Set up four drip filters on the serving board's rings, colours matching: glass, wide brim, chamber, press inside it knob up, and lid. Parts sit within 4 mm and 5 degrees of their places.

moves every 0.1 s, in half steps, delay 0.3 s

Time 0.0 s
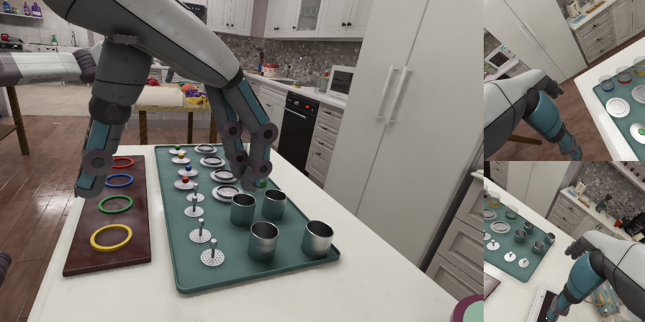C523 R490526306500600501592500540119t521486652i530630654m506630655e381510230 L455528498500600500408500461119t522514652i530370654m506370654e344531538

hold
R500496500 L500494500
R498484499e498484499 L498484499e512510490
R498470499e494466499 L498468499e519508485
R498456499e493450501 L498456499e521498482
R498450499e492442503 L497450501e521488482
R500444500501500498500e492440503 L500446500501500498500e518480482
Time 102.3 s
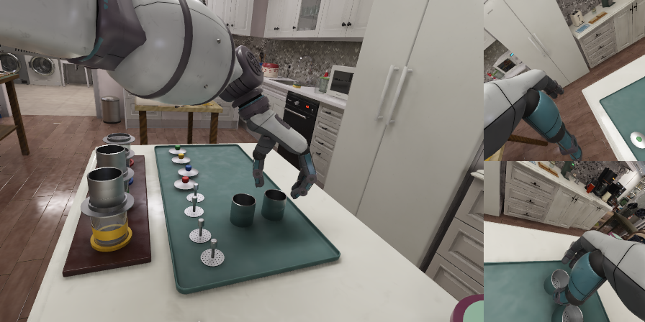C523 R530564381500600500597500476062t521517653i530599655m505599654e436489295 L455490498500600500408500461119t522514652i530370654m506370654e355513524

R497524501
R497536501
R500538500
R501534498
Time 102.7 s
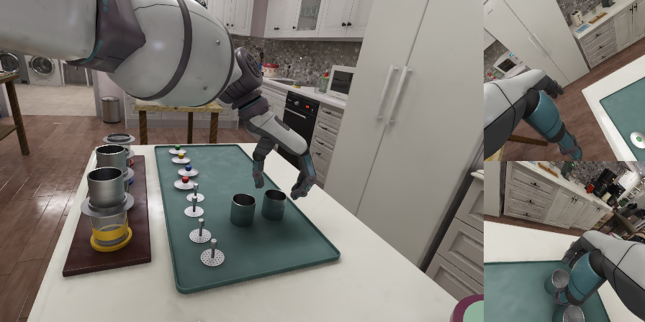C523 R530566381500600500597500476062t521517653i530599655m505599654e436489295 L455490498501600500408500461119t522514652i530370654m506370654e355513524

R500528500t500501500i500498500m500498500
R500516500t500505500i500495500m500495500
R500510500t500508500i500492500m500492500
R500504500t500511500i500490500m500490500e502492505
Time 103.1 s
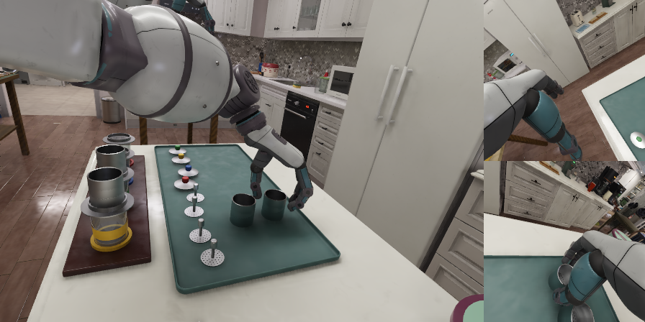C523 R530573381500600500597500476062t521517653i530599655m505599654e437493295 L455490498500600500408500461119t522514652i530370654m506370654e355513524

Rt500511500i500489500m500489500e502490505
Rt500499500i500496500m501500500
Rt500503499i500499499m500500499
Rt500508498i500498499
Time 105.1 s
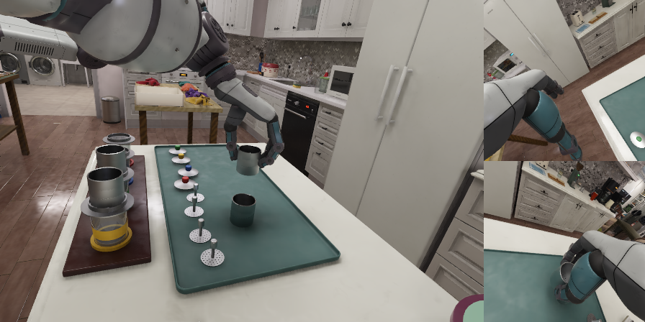C523 R510551389501600500599499484045t521524653i530589654m505590654e434483289 L455490498500600500408500461119t522514652i530370654m506370654e355513524

R395488542501480503500e497494494
R397488543501480503500e499490502 Le497494501
R395498542499480502500e502494505
R394498544499480502500e503492511
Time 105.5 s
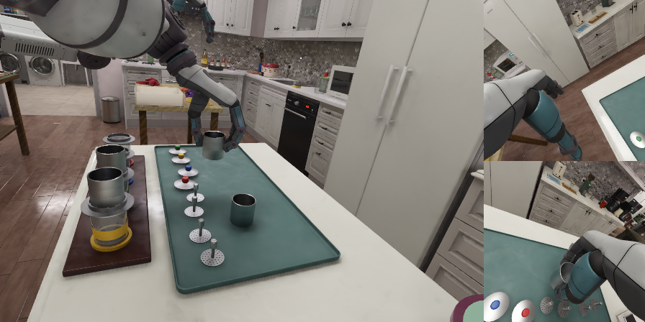C523 R489547397501600500600499497045t521524653i530589654m505590654e432480286 L455490498500600500408500461119t522514652i530370654m506370654e355514524

R396496545499480502500e505488516
R395498542501480503500e506492519
R395498542501480503500e508490524
R395500542501480503500e509488534
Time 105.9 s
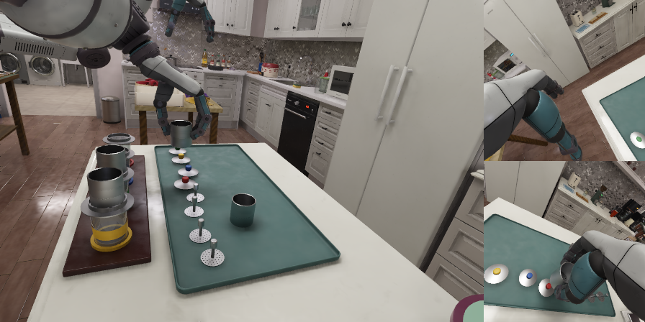C523 R467546406501600500599499511045t521524653i530589654m505590654e432478287 L455490498500600500408500461119t522514652i530370654m506370654e354513525

R395502542499482502500e513488545
R397504543499484502500e515490549
R400508541499486502500e516490551
R409510536501488503500e513496557
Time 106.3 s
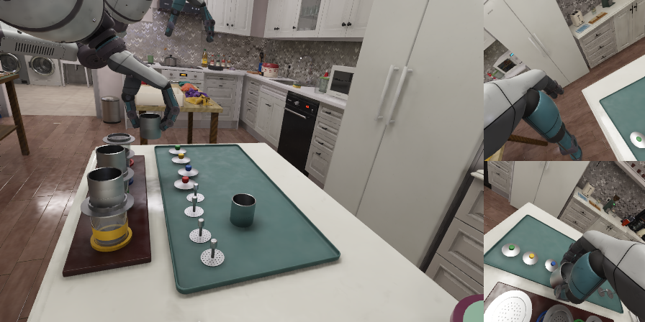C523 R446546414501600500597499525045t521524653i530589654m505590654e434476292 L455490498500600500408500461119t522514652i530370654m506370654e355513525

R434512527501492503500e510496546
R462514516499494502500e509502527
R485508508
R495504502
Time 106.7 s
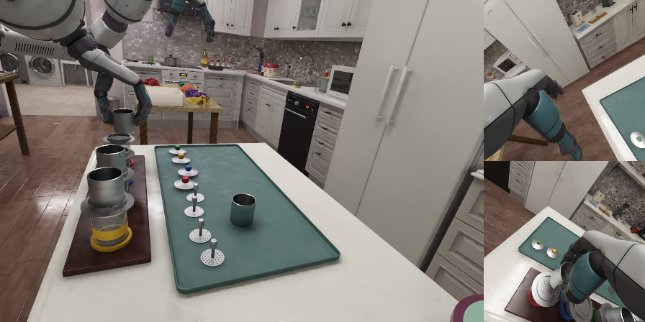C523 R426548422501600500594499534045t521524653i530589654m505590654e437474303 L455490498500600500408500461119t522514652i530370654m506370654e355513525

hold
hold
R501504498
R501510498
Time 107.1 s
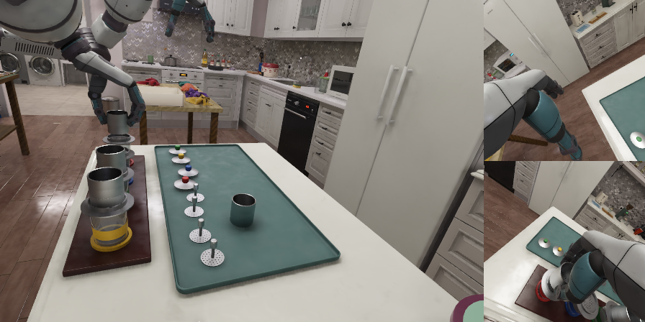C523 R423549423500600499593500536045t521524653i530589654m505590654e438474307 L455490498500600500408500461119t522514652i530370654m506370654e355513525

R501518498
R500520500
R500518500
R500510500
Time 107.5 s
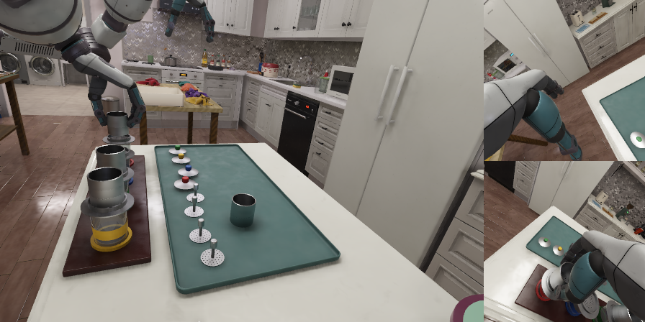C523 R423551423500600499593500536045t521524653i530589654m505590654e438475307 L455490498501600500408500461119t522514652i530370654m506370654e355513525

R500504500
R500502500
hold
hold
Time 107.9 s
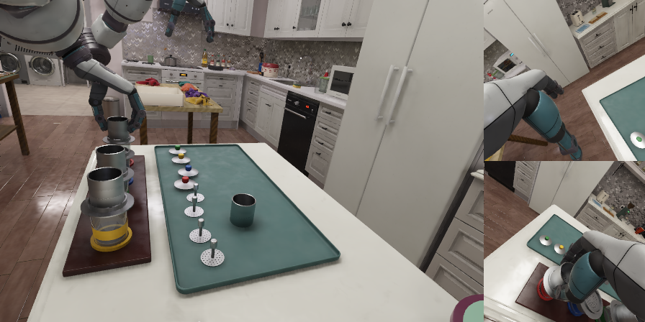C523 R423554423500600499593500536045t521524653i530589654m505590654e438477307 L455490498500600500408500461119t522514652i530370654m506370654e355513525

R500502500t501508499i499496499m501497499
R500504500t500503500i500499500m500499500
Rt500499500i500501500m500501500
hold
R500500500t500499500i500501500m500501500
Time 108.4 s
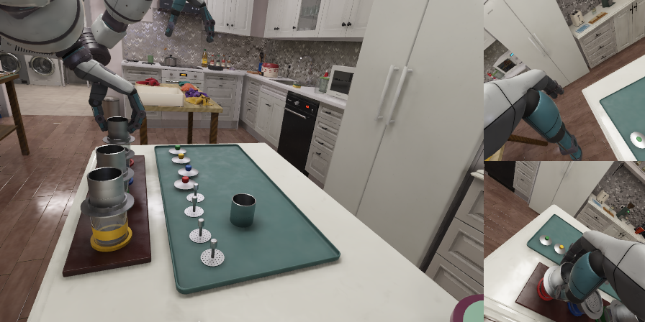C523 R423554423500600499593500536045t521524653i530589654m505590654e438477307 L455490498500600500408500461119t522514652i530370654m506370654e355513525

R500496500t500499500i500501500m500501500
R500492500t500497500i500503500m500503500
R500484500t500494500i500507500m500507500
R500466500t500492500i500510500m500509500e495476493
R503448499t500494500e491464486
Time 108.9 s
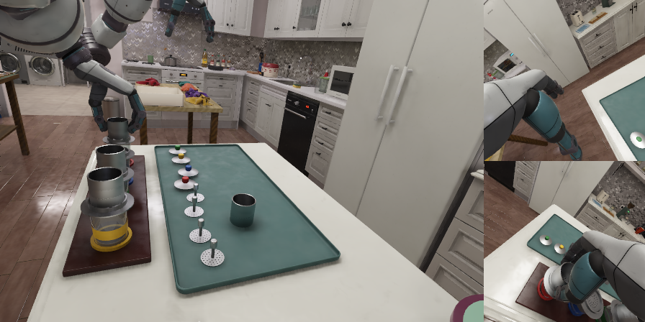C523 R423554423500600499593500536049t521522653i530591655m505591654e438477308 L455490498500600500408500461119t522514652i530370654m506370654e355513525

R522438489t500497500
R545444474t500502500i500499500m500499500
R575468455
R594490445e474514415
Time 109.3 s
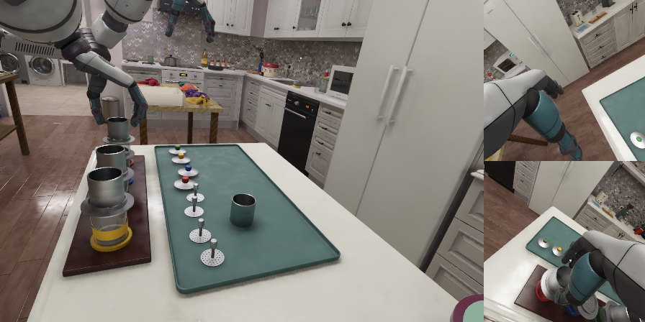C523 R423548423500600500593500536065t521515653i530600655m505600655e437473306 L455490498500600500408500461119t522514652i530370654m506370654e355513525

R603508441e473522416
R603514441e473528421
R600522442e475532431
R600524442e476528442
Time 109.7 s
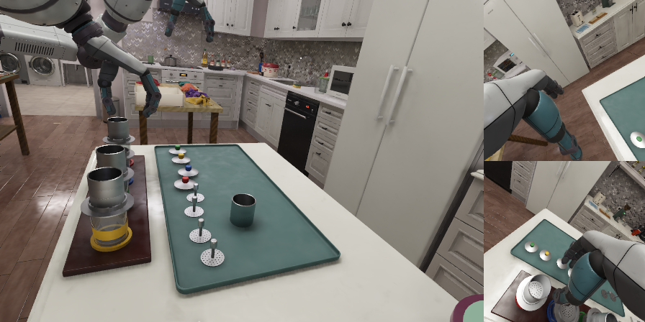C523 R436540415500600499593500536062t521517653i530600655m505599655e433473293 L455490498501600500408500461119t522514652i530370654m506370654e355513525

R597526442e477528448
R598528441e479528453
R598530441e482524461 Le501502498
R599532443e484520469
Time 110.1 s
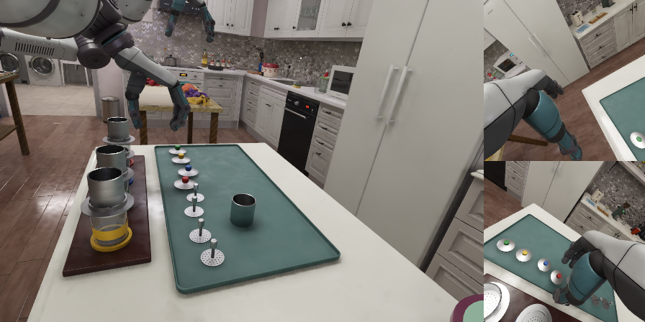C523 R457544404499600500593501536062t521517653i530599655m505599655e428478278 L455490498501600500408501461119t522514652i530370654m506370654e355513525

R597536444e488522476
R598532445e490518479
R595536443e492516485
R595536443
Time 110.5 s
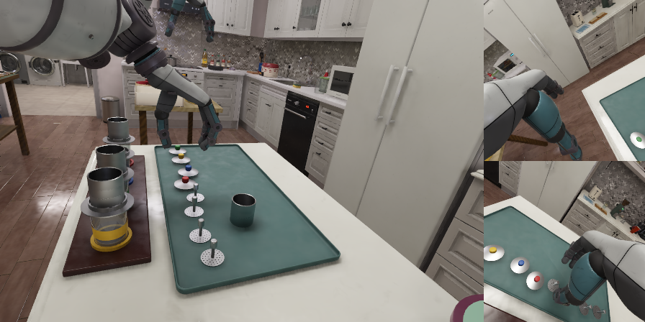C523 R477550391499600500593501536062t521517653i530599655m505599655e424483270 L455491498500600500408500461119t522514652i530370654m506370654e355514524

R591538446
R584538451
R561534464
R537526481
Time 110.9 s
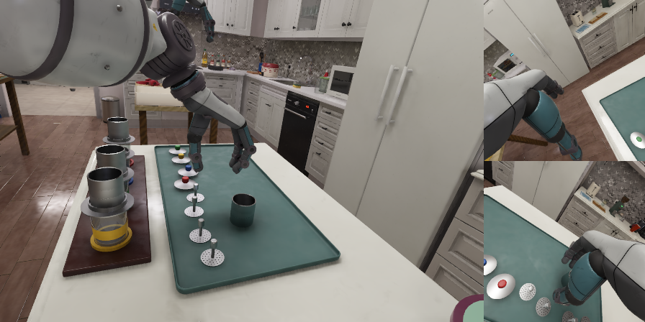C523 R497557380499600500593501536062t521517653i530599655m505599655e423487267 L455490498501600500408501461119t522514652i530370654m506370654e355514524

R514514494
R504504497
hold
hold
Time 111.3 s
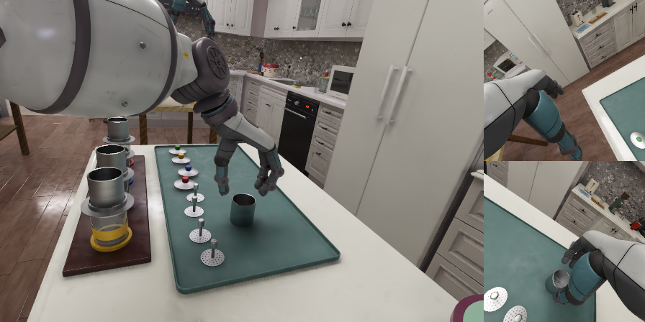C523 R511564372499600500593501536062t521517653i530599655m505599655e423491267 L455490498500600500408500461119t522514652i530370654m506370654e355514524

R499510502
R502524501e503502504
R502536501e503504504
R500540500
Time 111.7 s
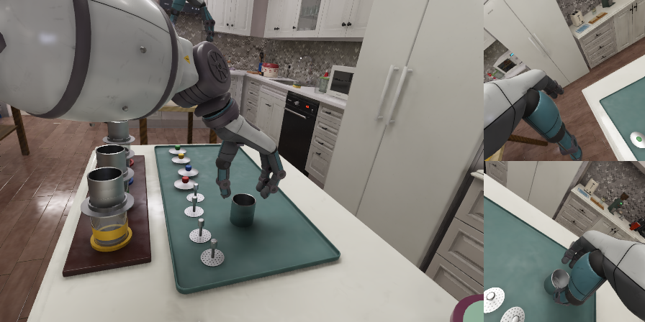C523 R511564372500600500593500536062t521517653i530599655m505599655e423491267 L455490498501600500408500461119t522514652i530370654m506370654e355514524

R499536502
R500528500t500501500i500498500m500498500
R500516500t500505500i500495500m500495500
R500508500t500508500i500492500m500491500
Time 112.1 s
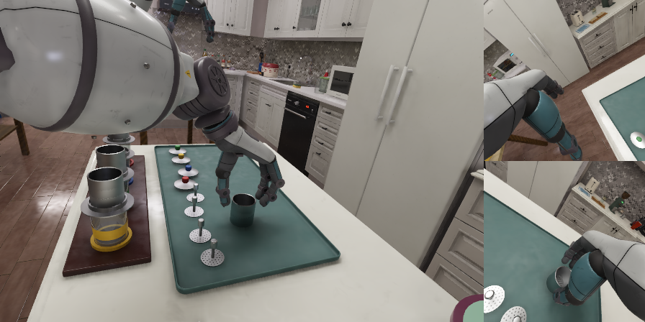C523 R511570372500600500593500536062t521517653i530599655m505599655e424492268 L455490498501600500408500461119t522514652i530370654m506370654e355514524

Rt500511500i500490500m500490500
R500502500t500511500i500489500m500489500
Rt500499500m500499500
Rt500502499i500500499m501499499
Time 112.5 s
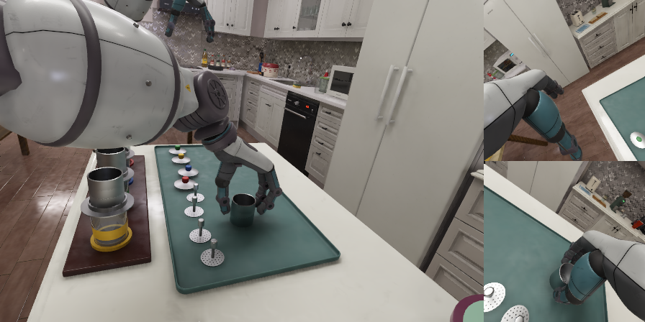C523 R511575372500600500593500536054t521521653i530595655m505594655e424494269 L455490498500600500408500461119t522514652i530370654m506370654e355514524

Rt500507498i499499499m501499498
Rt501511498i499499499m500498499
Ri500497499
Rt500509499i500495499m500495499
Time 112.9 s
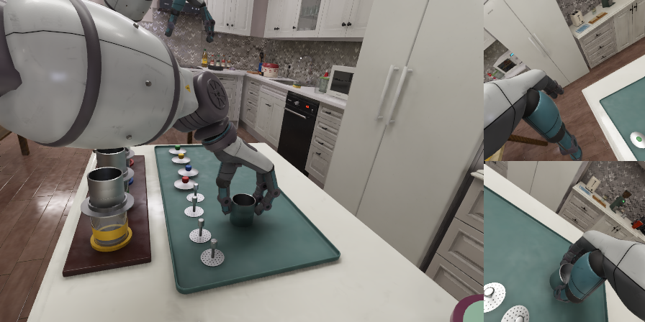C523 R511575372500600500593500536046t521522654i530588655m505590655e424494269 L455490498501600500408500461119t522514652i530370654m506370654e355514524

R500498500i500494499
R500490500
R496478503
R476458508
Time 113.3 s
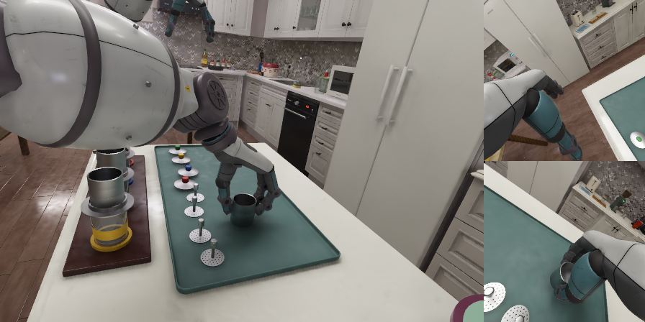C523 R511575372500600500593500536045t522525653i530590654m505591654e424494269 L455490498500600500408500461119t522514652i530370654m506370654e355514524

R453444516e487476482
R429442524e485472481
R413450529
R405456532
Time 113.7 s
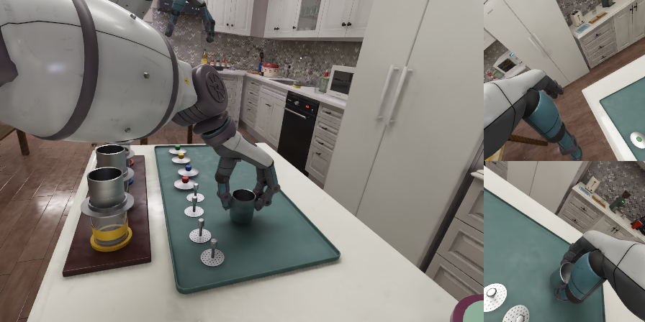C523 R510571373500600500593500536045t521524653i530589654m506590654e424493268 L455490498500600500408500461119t522514652i530370654m506370654e355514524

R403466531
R402468533e496484495
R401468534
R398470535
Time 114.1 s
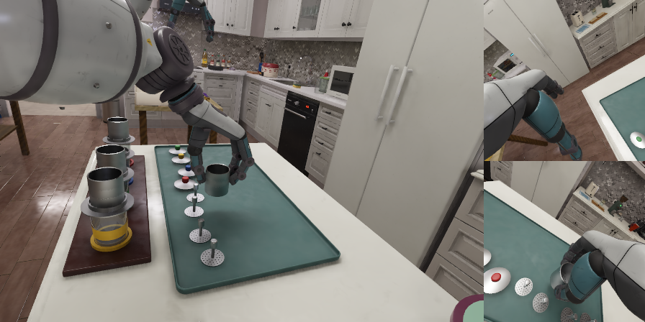C523 R493560378501600500593499536045t521524653i530589654m506590654e421489264 L455490498500600500408500461119t522514652i530370654m506370654e355513524

R398472535
R398476535e508482515
R399478533e510478516
R398478535e514476525
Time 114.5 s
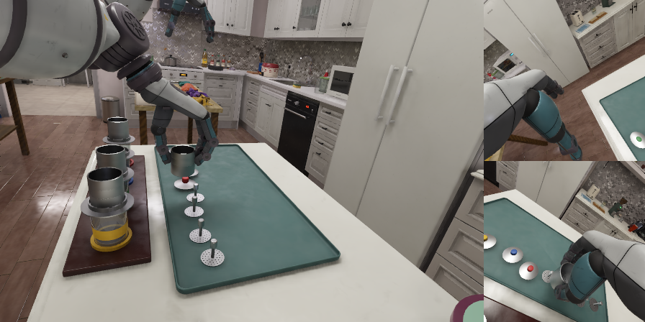C523 R473554385501600500594499535045t521524653i530589654m506590654e420486263 L455490498500600500408500461119t522514652i530370654m506370654e355514524

R397484534
R401488534
R413492529
R437504521e518492530
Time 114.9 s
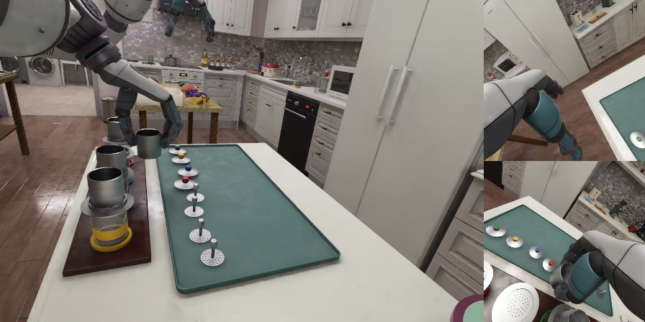C523 R452549391501600500593499536045t521524653i530589654m506590654e421483266 L455490498500600500408500461119t522514652i530370654m506370654e355513524

R464514513e513498523
R486514506e507500508
Re502496501
hold
